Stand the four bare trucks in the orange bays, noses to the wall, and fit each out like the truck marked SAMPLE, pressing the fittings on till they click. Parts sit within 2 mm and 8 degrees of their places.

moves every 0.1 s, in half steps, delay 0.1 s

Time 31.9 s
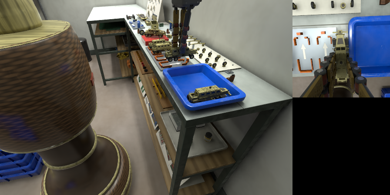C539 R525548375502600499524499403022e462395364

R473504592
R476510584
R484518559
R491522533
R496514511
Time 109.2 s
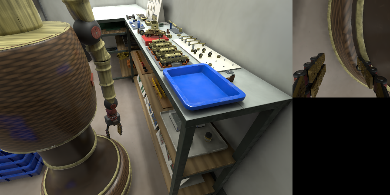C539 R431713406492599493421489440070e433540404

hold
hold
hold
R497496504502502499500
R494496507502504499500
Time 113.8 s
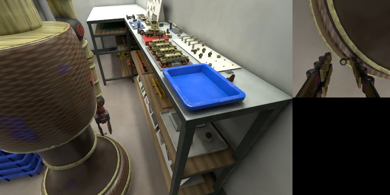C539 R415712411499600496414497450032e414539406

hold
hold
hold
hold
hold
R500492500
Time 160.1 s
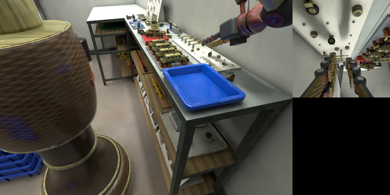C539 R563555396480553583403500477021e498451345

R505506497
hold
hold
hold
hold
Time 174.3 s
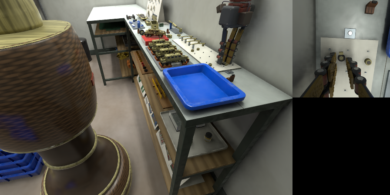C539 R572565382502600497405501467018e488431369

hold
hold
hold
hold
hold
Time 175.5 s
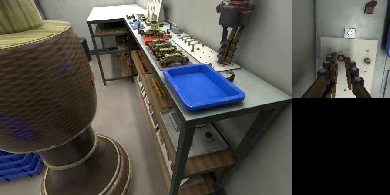C539 R572564382502600497405501467014e488431369

R499466498503500501500
R497458499512500503500
R496462500523502507500
R498472501528502509500
R498484501531502510500
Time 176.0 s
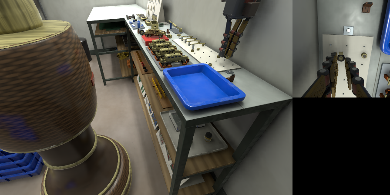C539 R572556382498599510405502468014e487427364

R497496504534502511500
R497498504534502511500
R499500503536502510500
R499498503537502509500
R496500502537502509500
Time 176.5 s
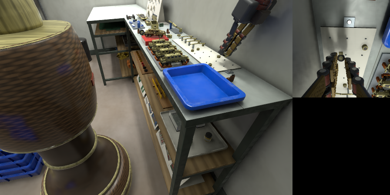C539 R572556383489591540405502470014e492433354

R496500502537504509500
R495502504538504511500
R496502506538502511500
R496502506538502511500
R495502504537502509500
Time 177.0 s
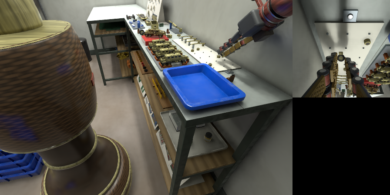C539 R572557384483573566404502473014e497443346

R494504505536502510500
R494502507536502511500
R495502509538502511500
R494504510538504511500
R494504510536504511500
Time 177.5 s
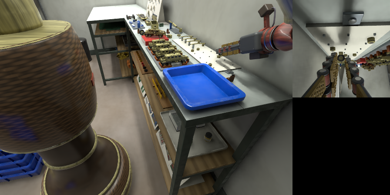C539 R571558386478541589403502475014e504465337

R494504510534502511500
R494504507528502507500
R494502505520502504500
R495498503510502502500
Re499530503
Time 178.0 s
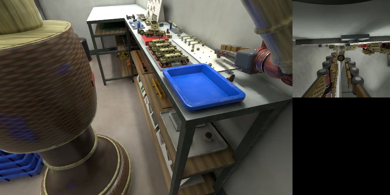C539 R570560387478520595403501477014e506478334

hold
hold
hold
hold
R497496504
R496496506
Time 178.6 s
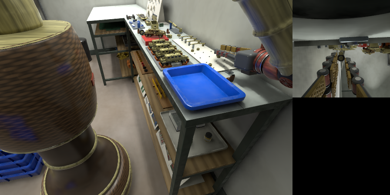C539 R570560387478520595403501477014e505479335

hold
hold
hold
R497504499
R496514500
R496516502
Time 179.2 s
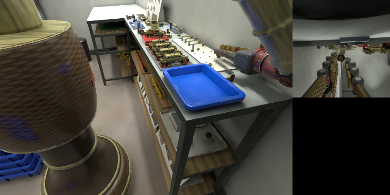C539 R570561388478520595403501477014e505481335

R496510502500500500510
R498502501500500500506
hold
R496496502
hold
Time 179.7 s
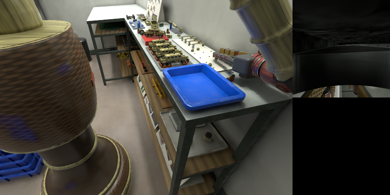C539 R570564388477519595403500477021e505482335

hold
hold
hold
hold
hold
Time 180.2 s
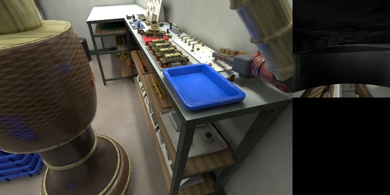C539 R570564388478519595403500477021e505482335

hold
hold
R498486501
R496474502
R496468502493500499500
R497470504485500496500
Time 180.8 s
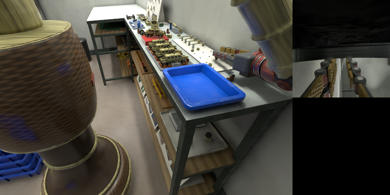C539 R570561388478519596403500477021e505480335

R499476503477500493500
R496486502471500494500e486450518
R496490502468500493500
R497492504468500493500
R499494503475500494500
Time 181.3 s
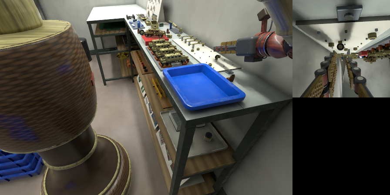C539 R570557388480541589402500478021e502463338

R498498501482500495500
R498500501490500498500
R498496501
hold
hold
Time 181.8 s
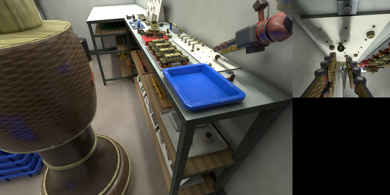C539 R570557388482553582402500478021e500455341

hold
R496510502
R498522501
R498526501
R498518501
R496508500499500498500
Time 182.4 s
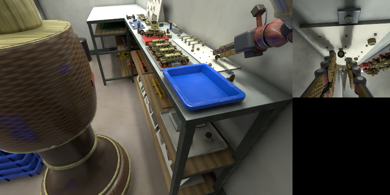C539 R570562388481553583403500478021e501459340

hold
hold
R498496501500500500487
hold
hold
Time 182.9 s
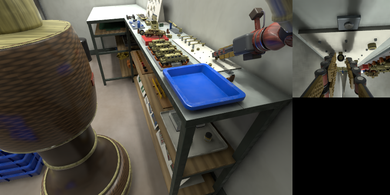C539 R570563388482554582403501478021e501459340

hold
hold
hold
hold
hold
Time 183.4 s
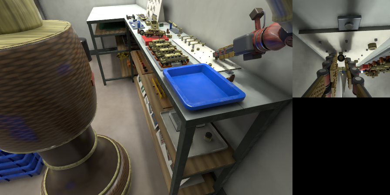C539 R570563388482554582403501478015e501459340

hold
hold
R496484502
R494470501
R480456496
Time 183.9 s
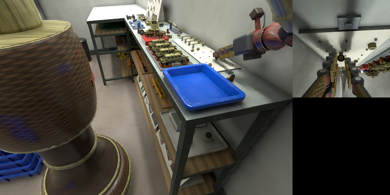C539 R570562388482553583402501478014e501459340

R463448493
R444454489
R429468485
R422484484501498502500
R421490482
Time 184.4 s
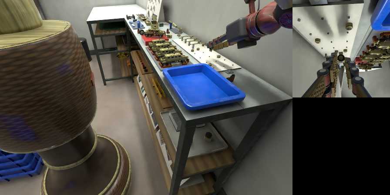C539 R557551385483554583402501479014e491441338

R416494482501498502500
R411496480503498501500
R409498481
R414500481
R434502487
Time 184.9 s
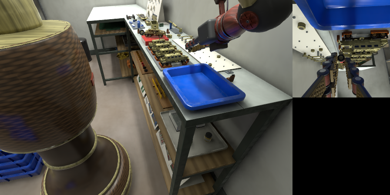C539 R536551380482553583402501478014e483433335

R458506491
R480506496
hold
hold
hold
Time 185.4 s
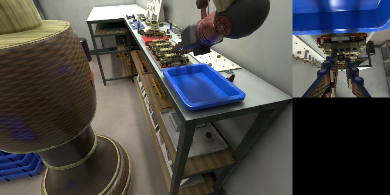C539 R526552377481552583403501477014e480430334

R496514502
R498530501
R498524501
R500510500
R498502501497500499500
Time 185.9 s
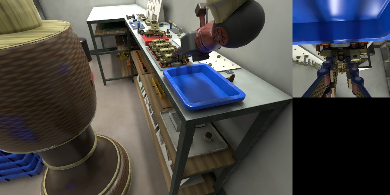C539 R526557377481552583403501477014e482434333

R496500502
hold
hold
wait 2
R498496501500500500510
R498496501500500500506
